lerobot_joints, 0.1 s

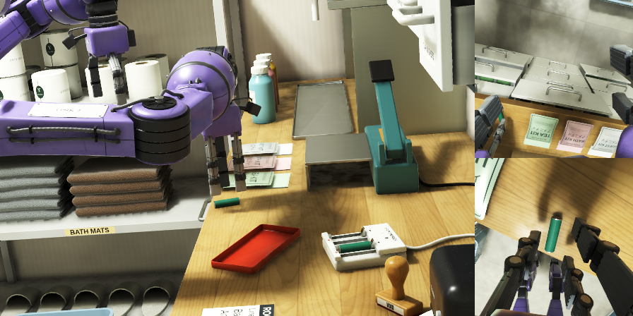R joints 99 50 -58 92 82 -99 -109, 619 -58 58, 0 0 -100, -16 -99 0, 36. L joints 119 83 -63 124 113 -99 72, 453 162 223, 0 0 -100, 0 100 0, 128. Torso joints 416. Camera 170 -1532 554, 30 91 -28, 94 -34 -10
{"right_j1.pos": 99.4, "right_j2.pos": 49.7, "right_j3.pos": -58.0, "right_j4.pos": 91.6, "right_j5.pos": 82.3, "right_j6.pos": -98.5, "right_j7.pos": -108.7, "right_grip.pos": 28, "left_j1.pos": 119.3, "left_j2.pos": 82.8, "left_j3.pos": -63.2, "left_j4.pos": 123.8, "left_j5.pos": 113.1, "left_j6.pos": -98.6, "left_j7.pos": 71.5, "left_grip.pos": 100, "t1.pos": 415.6}

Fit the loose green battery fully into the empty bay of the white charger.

{"right_j1.pos": 98.2, "right_j2.pos": 49.4, "right_j3.pos": -58.5, "right_j4.pos": 91.8, "right_j5.pos": 81.3, "right_j6.pos": -97.5, "right_j7.pos": -108.5, "right_grip.pos": 28, "left_j1.pos": 119.3, "left_j2.pos": 82.8, "left_j3.pos": -63.2, "left_j4.pos": 123.8, "left_j5.pos": 113.1, "left_j6.pos": -98.6, "left_j7.pos": 71.5, "left_grip.pos": 100, "t1.pos": 415.5}
